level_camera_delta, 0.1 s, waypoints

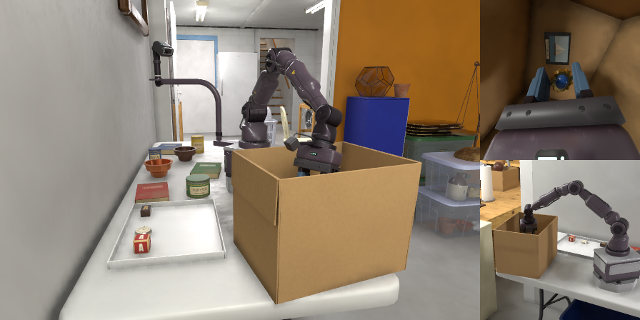R 167 248 679, -24 94 -24, -73 -1 69, 40. Camera 424, 0 24 97, 100 0 0

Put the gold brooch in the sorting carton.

R542562496499503502495
